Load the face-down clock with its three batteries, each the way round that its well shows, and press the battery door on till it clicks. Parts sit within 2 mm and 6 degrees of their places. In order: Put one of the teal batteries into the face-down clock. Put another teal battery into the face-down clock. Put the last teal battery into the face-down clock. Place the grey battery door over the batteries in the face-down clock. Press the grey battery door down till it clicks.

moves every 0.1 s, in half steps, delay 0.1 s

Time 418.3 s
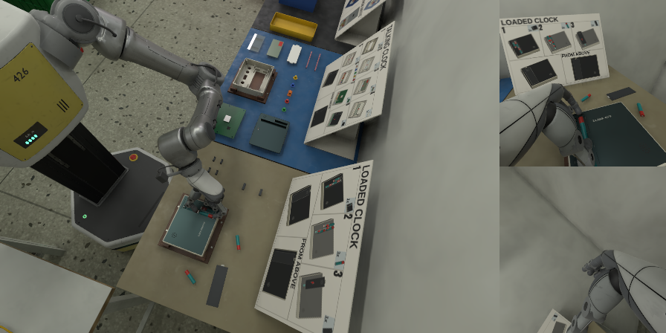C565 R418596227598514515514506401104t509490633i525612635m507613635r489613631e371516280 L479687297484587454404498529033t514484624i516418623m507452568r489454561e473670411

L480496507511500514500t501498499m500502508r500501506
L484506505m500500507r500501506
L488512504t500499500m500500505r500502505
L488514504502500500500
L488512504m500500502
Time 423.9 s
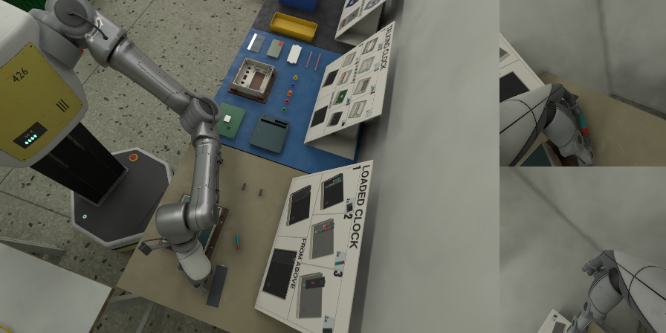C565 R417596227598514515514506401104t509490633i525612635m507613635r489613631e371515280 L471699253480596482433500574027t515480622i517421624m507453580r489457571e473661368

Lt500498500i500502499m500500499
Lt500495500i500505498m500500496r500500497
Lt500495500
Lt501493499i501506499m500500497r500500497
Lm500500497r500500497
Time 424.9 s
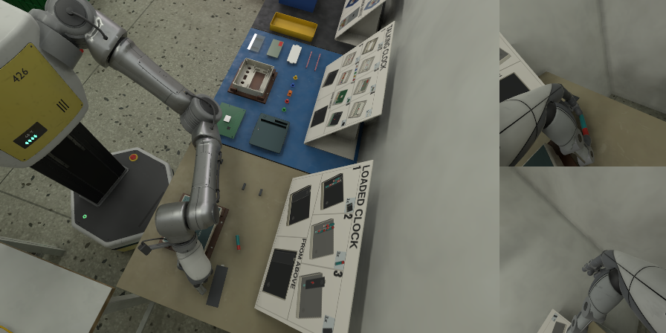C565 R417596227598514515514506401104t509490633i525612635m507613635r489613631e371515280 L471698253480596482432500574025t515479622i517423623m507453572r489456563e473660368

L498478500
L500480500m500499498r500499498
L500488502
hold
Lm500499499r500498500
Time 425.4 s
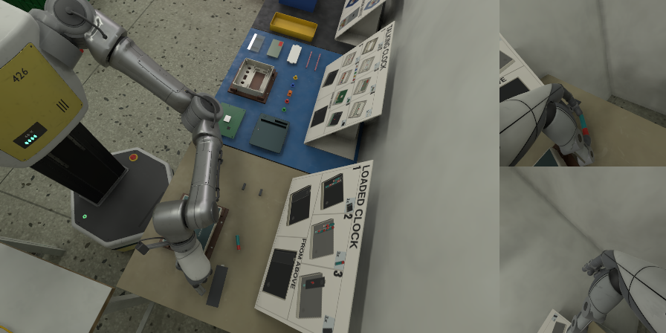C565 R417596227598514515514506401104t509490633i525612635m507613635r489613631e371515280 L471694253480596482432500574026t515479622i517423623m507452568r489454560e474658368

L498498502
L498496504
L500484508494498506500
L503472516488494512500
L507464538483486517500e504526548
L512462562481480519500e503534572
L517466583481476519500e502536590
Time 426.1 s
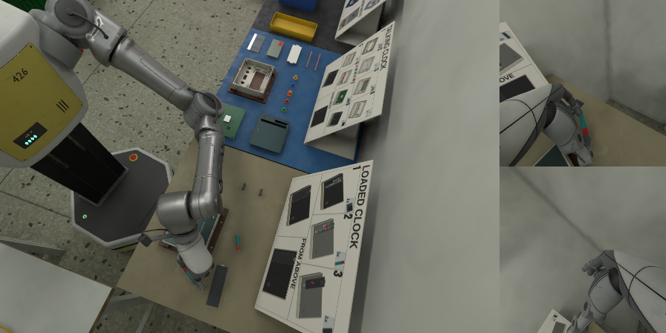C565 R417597227598514515514506401104t509490633i525612635m507613635r489613631e371515280 L472689257474593473428500570026t515479622i517423623m507451568r489453561e475661374

L520470597483472517500e498534600
L522480607486470513500e494532604
L522488609490470510500e490526602
L520496607494470506500e486522597
L520504603500472502500e483514587
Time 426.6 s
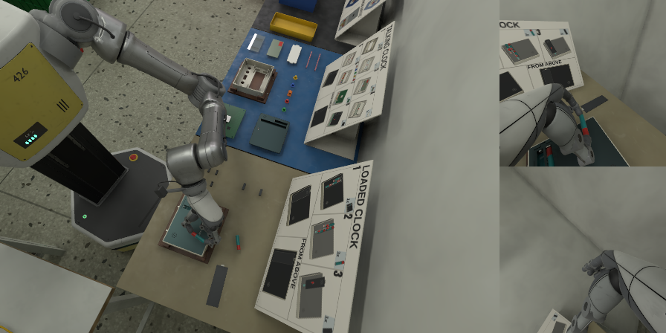C565 R417596227598514515514506401104t509490633i525612635m507613635r489613631e371515280 L477682282472583452413499549026t515479622i517423623m507451568r489453561e474670401

L515512581506476500500
L510516554510480500500
L505514528512488498500
L500510510510494498500
hold
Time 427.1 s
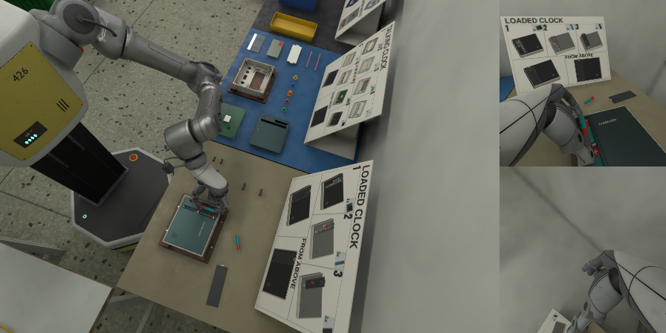C565 R417596227598514515514506401104t509490633i525612635m507613635r489613631e371515280 L482685300482585451405497530026t515479622i517423623m507451568r489453561e472671415

hold
L498500502502500500500
L498500502
hold
hold
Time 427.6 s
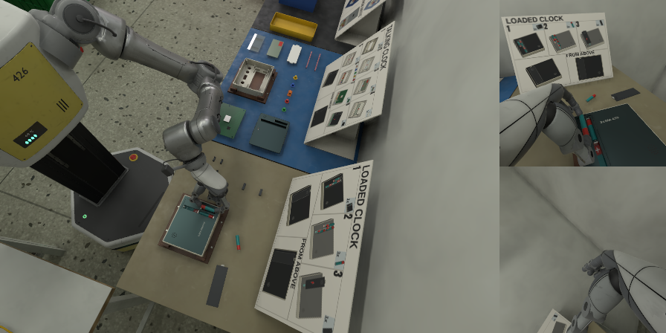C565 R418596227598514515514506401104t509490633i525612635m507613635r489613631e371515280 L482686301483587453404497529026t515479622i517423623m507451568r489453561e472671414

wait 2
L498498500
hold
L498498500
L498498500
hold
L498500500
L498506502
L498512502
L498508502
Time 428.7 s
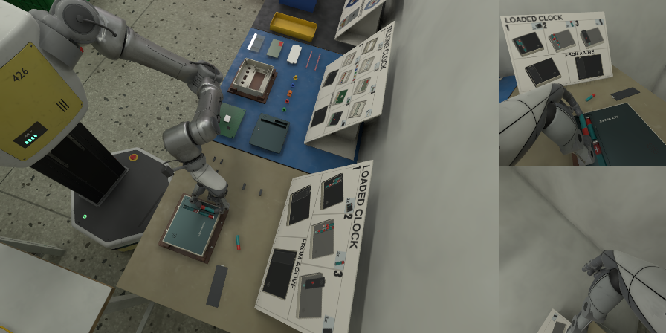C565 R417596227598514515514506401104t509490633i525612635m507613635r489613631e371515280 L482687301483587453404497529026t515479622i517423623m507451568r489453561e472671414

L498504502
hold
L498498500
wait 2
L500500500498500498500t501495499i500504499
L500502502t500498500i500501500
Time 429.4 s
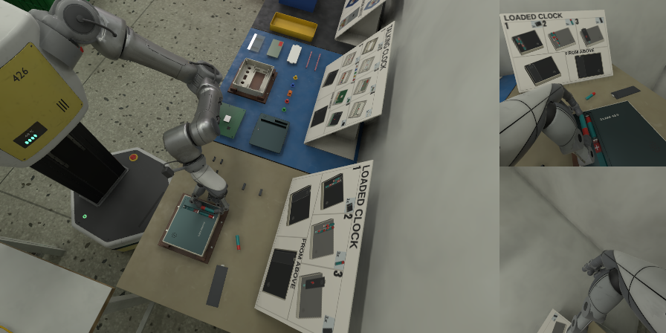C565 R417596227598514515514506401104t509490633i525612635m507613635r489613631e371515280 L481688301483587453404497529026t515479622i517423623m507451568r489453561e471672415

L498502502t500501500i500499500
hold
Lt500501500i500499500
Lt500501500i500499500
L498496500t500503502i500497500
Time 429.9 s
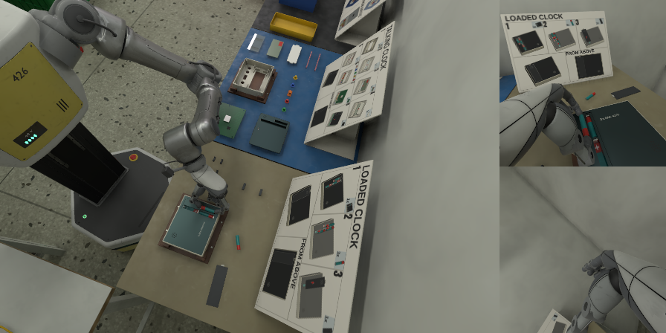C565 R417596227598514515514506401104t509490633i525612635m507613635r489613631e371515280 L481688301484586452404498529028t515481622i517422623m507451568r489453561e471672415

Li499496500
L498496500t500501501m500501502r500501502
Lt500499499i499497500m500501505r500502504
Lt501498499i500498501m500501505r500502504
hold
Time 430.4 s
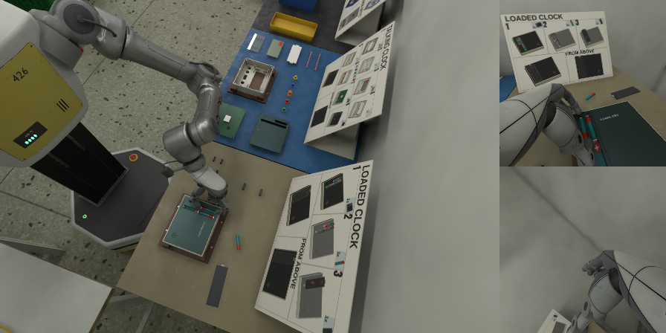C565 R417596227598514515514506401104t509490633i525612635m507613635r489613631e371515280 L481688300484586453404498529032t514483623i516418623m507452570r489454563e471672415

L496496502
L478490507504500504500
L459482514508500508500m500500501r500500501e505498484
L451486516510500508500m500501504r500501503e503502482
L453496514510500506500m500501505r500501505
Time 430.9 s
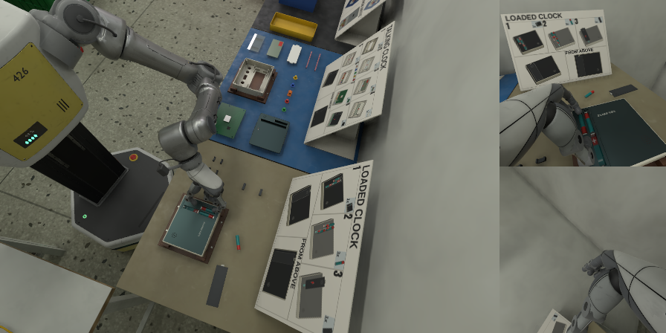C565 R418596227598514515514506401104t509490633i525612635m507613635r489613631e371516280 L477686302481587455404494528031t514481623i517417624m507452573r489455565e472672414

L472506507506502504500m500500505
L496512500r500500503
L508514498
L508514498
L504508500
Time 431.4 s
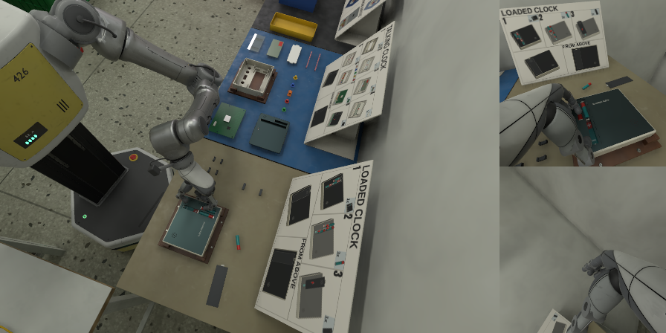C565 R418596227598514515514506401104t509490633i525612635m507613635r489613631e371516280 L472688303478589459405490529031t514481623i517417624m507453580r489456571e471673412

hold
hold
Li499497501
L498502500t500499500i499500501
L498490500t501495500i500504501
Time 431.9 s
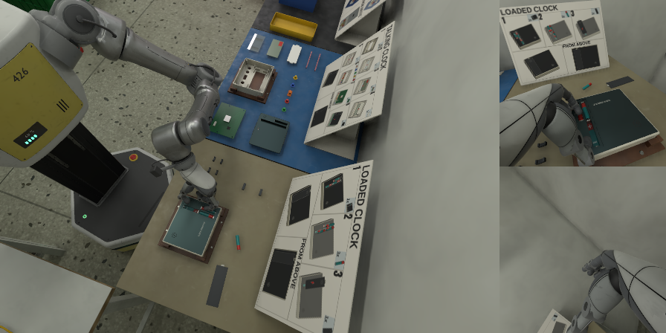C565 R417596227598514515514506401104t509490633i525612635m507613635r489613631e371516280 L473689303479589459405491529029t514482623i517419623m507453580r489456571e471673413

L502478500500498502500t501492500i500508501
L518474493494488500500t502490499i501510500
L535478485490480498500t501496500i501505500e497506484
L557488474486474497500t501496500i501504500e493510476
L577498465484468495500t500499500i500502500e493512472
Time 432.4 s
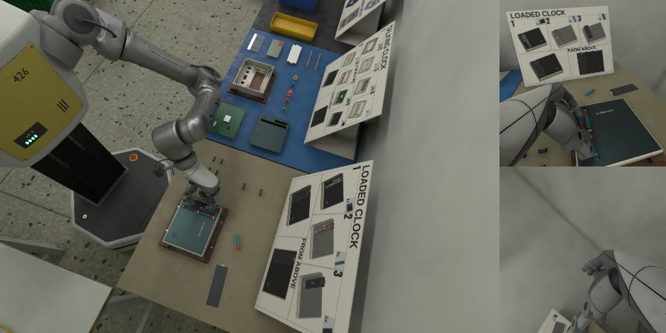C565 R417596227598514515514506401104t509490633i525612635m507613635r489613631e371516280 L477684301482587454403491522015t516472622i518428624m507453580r489456571e472672410

L587504463484466493500t500496499i500505499m500500499r500500499e491514468
L583510463484468491500i500501500m500500501r500501500e491512466
L569516469486472491500i500502499m500500501e505492478
L549520476490476492500t500499500i500499500r500500501e532458491
L528516487494484494500e540446498
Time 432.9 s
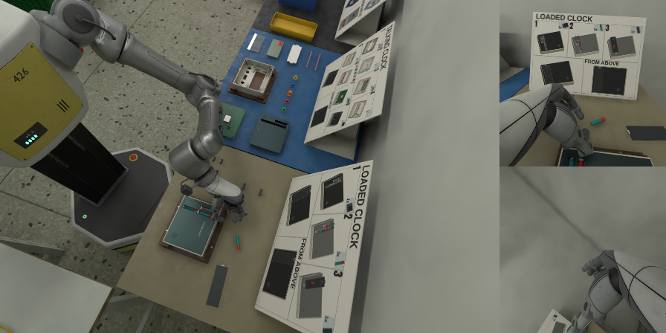C565 R418596227598514515514506401104t509490633i525612635m507613635r489613631e371515280 L499686291502580440400498494010t517468622i518431623m507453580r489457571e471673403

L514510497496492496500e530456503
L504506502498496498500e520470503
L500502502498498498500e512480500
hold
hold
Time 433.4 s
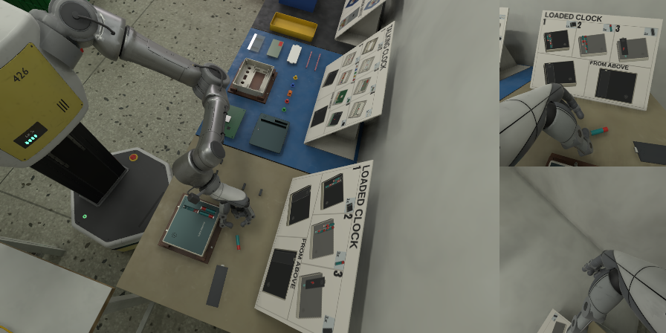C565 R417596227598514515514506401104t509490633i525612635m507613635r489613631e371515280 L504689289509577437401500486010t517468622i518431623m507453580r489456572e479663403

hold
L501508474510500502500e510484460
L506520448520500503500e523458423
L508528446520498503500e521452423
L506532462514498503500e512462441
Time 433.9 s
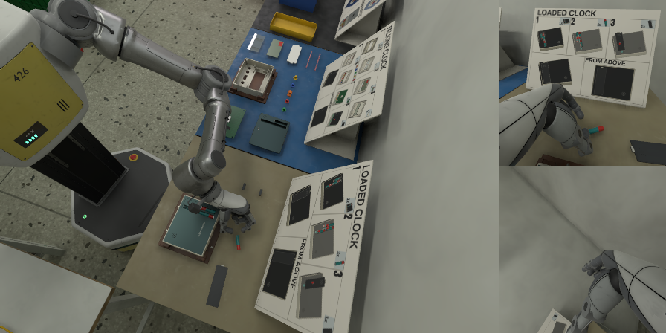C565 R417596227598514515514506401104t509490633i525612635m507613635r489613631e371516280 L504692283508582443401500486010t517468622i518431623m507453580r489456572e481659395

L503526480508500502500e507476466
L500516496e505484484
L498508502e506486494
Le506488496
L500500502
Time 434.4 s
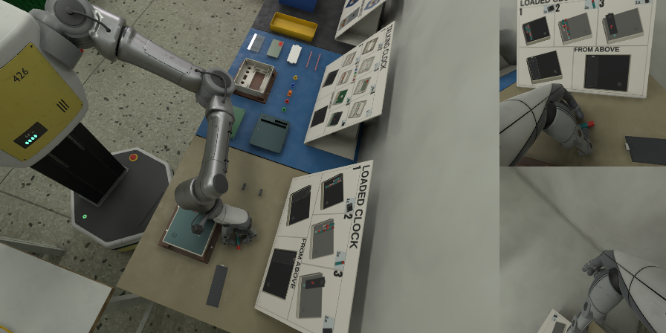C565 R417596227598514515514506401104t509490633i525612635m507613635r489613631e371515280 L505699278508586449401500485010t517468622i518431623m507453580r489456572e483652387

hold
hold
hold
R498498502 L498500500t500498500i500503500
L498504500t500496500i500505500
hold
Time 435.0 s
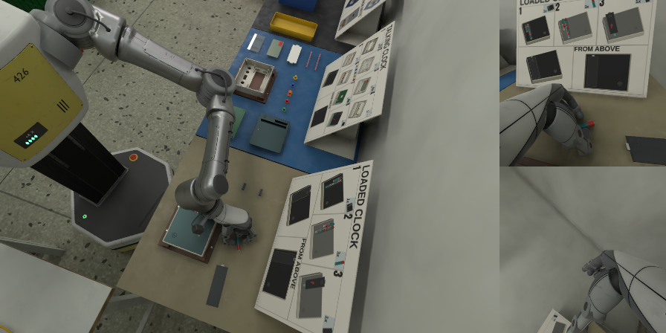C565 R417596227598514515514506401104t509490633i525612635m507613635r489613631e371516280 L505699278508586449401500485009t517468622i518431624m507453580r489456572e484651387

Lt501496500i501505500
Lt501496500i501505500
hold
L498498502t501496500i500504500
Lt500501500i499500500
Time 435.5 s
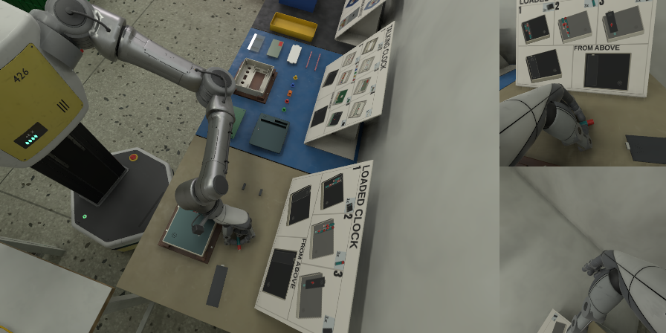C565 R417596227598514515514506401104t509490633i525612635m507613635r489613631e371516280 L505700278508586449401500485000t518462622i519438624m507453580r489456572e484651387

Lt500498499i500503498m500500499r500500499
Lt500495498i501506497m500500496r500500497
Lt500493498i501507497r500500497
Lt500496499i501503499m500500497r500500497
L498490502t500498500i500501500m500500497r500500497
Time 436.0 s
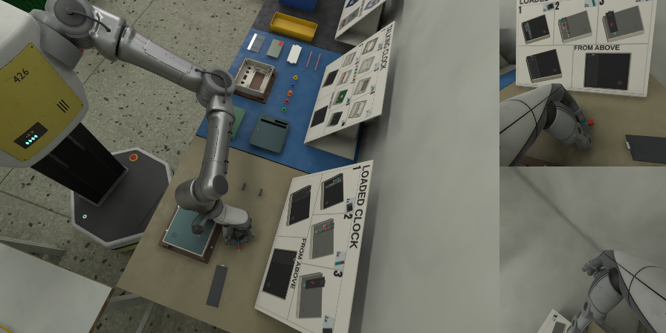C565 R417596227598514515514506401104t509490633i525612635m507613635r489613631e371516280 L505700278508586449401500485000t518461622i519440623m507453577r489456569e484651387

L498484502m500500497r500500497
L500480500t500497499i500502499m500500497r500499497
L500480500t500497499
L498480502t500497499
L498480502t500497499
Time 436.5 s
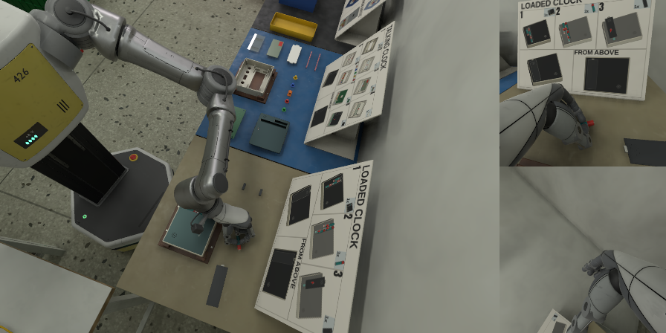C565 R417596227598514515514506401104t509490633i525612635m507613635r489613631e371516280 L505696278508586449401500485000t518460622i519440623m507453573r489456565e485649387

Lt500497499
Lt500497499
L498498502
hold
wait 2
L492484506492490498500e502492498
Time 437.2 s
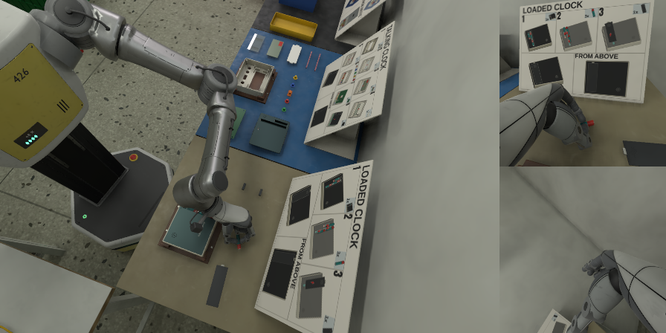C565 R417596227598514515514506401104t509490633i525612635m507613635r489613631e371516280 L505694278508586449401500485000t518460622i519440623m507453572r489455564e485648387

L480472513482476497500e506482496
L459464524480462495500t500497499i501503499e509468482
L439462534482450493500t500496499i501504499m500499499r500499499e508458458
L426462541486444493500t500495498m500499498r500499498e501452434
L420470545492442494500t500494498i501505498m500499497r500499498e493452416
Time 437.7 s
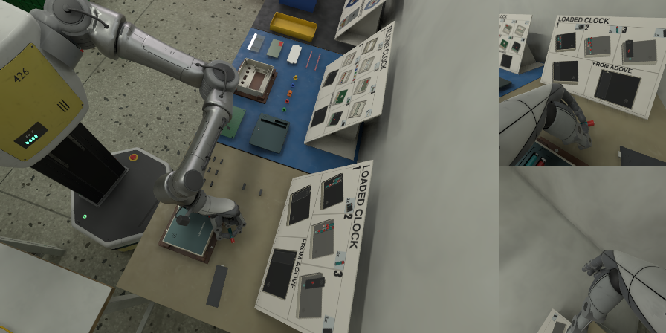C565 R418596227598514515514506401104t509490633i525612635m507613635r489613631e371516280 L498687283525577442408500460000t518460622i520440623m507453572r489455564e487642383

L421480539498446498500t500494497i501506497r500499498e490416396
L427486535502450502500t500493497m500500498e481370379
L433488537506450504500t500493497r500499498e465366379
L434492541508444508500t500493498i501507497e454402396
L437500539510444512500t500493498e457448422
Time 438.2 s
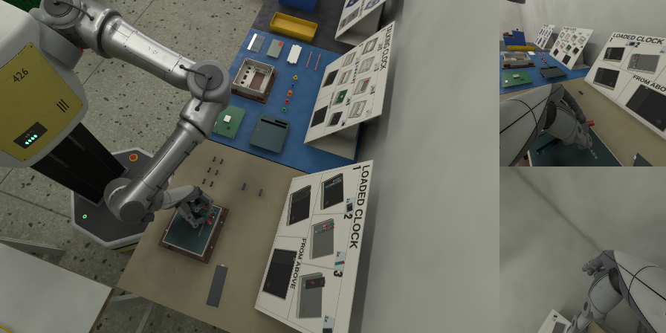C565 R417596227598514515514506401104t509490633i525612635m507613635r489613631e371515280 L479682294552574457438499422000t518460622i520440624m507452568r489453561e483616357

L453512528511454516500t500493498e472484453
L473518517509470518500t500493497e487504480
L488514510507482514500t500493497e496502492
L496510506504490510500t500494498i500506497m500499499e496498494
L498506502t500497499i500504498e498492492
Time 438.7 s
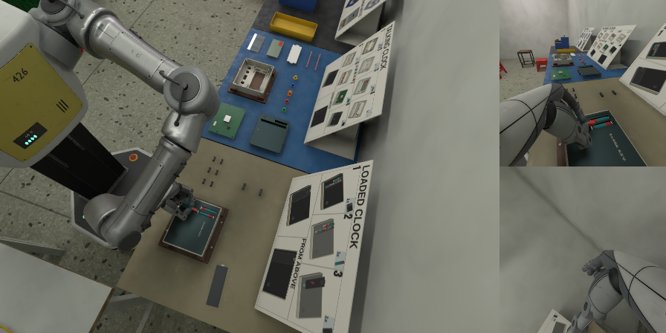C565 R418596227598514515514506401104t509490633i525612635m507613635r489613631e371515280 L469685301554582482469500405000t518459622i520440624m507452568r489453560e476610345

Lt500497499i500503498m500500502r500501502e496488494
Lt500497498m500501503
Lt500497499m500501503r500501503
Lt500497499m500501502
hold
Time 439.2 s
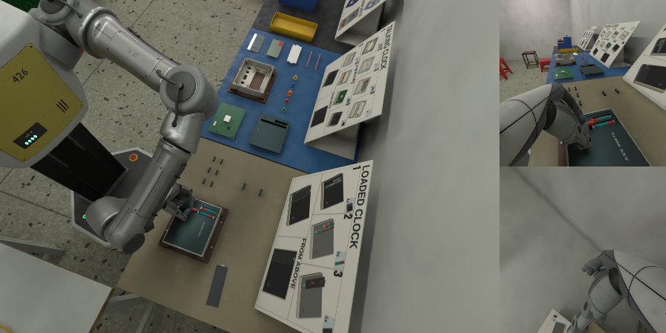C565 R417596227598514515514506401104t509490633i525612635m507613635r489613631e371515280 L468686301553583484470500405000t518460622i519440624m507452570r489454562e475608344

hold
hold
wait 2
L498506504500502500500
L498512506500504500500e496494494
L498510504e494486492
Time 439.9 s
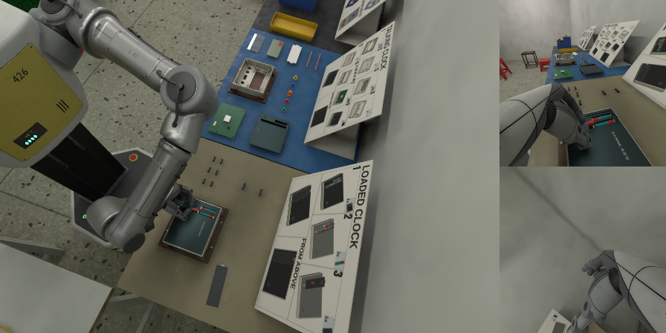C565 R417596227598514515514506401104t509490633i525612635m507613635r489613631e371515280 L468687301553583483469500405000t518460622i519440624m507453571r489454563e475609344

L498504502t500496499m500500501r500501501e494488492
Lt499496499r500501500
Lt499497498
Lt499497498
Lt499497498
